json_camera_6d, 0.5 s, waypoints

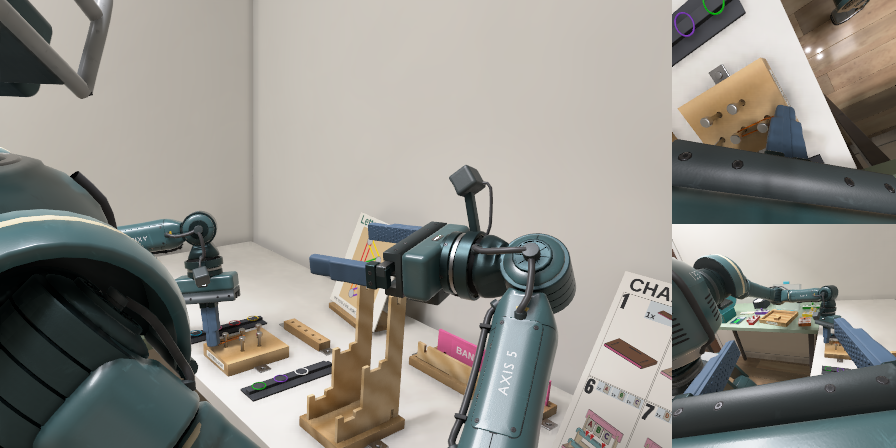R 18 27 659, -83 -10 55, 56 -28 78, 110. L -229 214 1076, 10 99 8, -99 9 8, 0. Base. Camera 530, 3 -97 -25
{"right": {"position": [0.018, 0.027, 0.659], "rotation": [-0.075, -0.955, -0.286, 0.559, -0.278, 0.781], "gripper": 0.110}, "left": {"position": [-0.229, 0.214, 1.076], "rotation": [-0.074, 0.092, -0.993, -0.992, 0.092, 0.082], "gripper": 0.000}, "base": [0.000, 0.000, 0.000]}

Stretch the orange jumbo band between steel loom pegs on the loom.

{"right": {"position": [0.018, 0.026, 0.658], "rotation": [-0.076, -0.955, -0.286, 0.559, -0.278, 0.781], "gripper": 0.110}, "left": {"position": [-0.236, 0.216, 1.073], "rotation": [-0.825, 0.117, -0.553, -0.558, -0.018, 0.829], "gripper": 0.015}, "base": [0.000, 0.000, 0.000]}
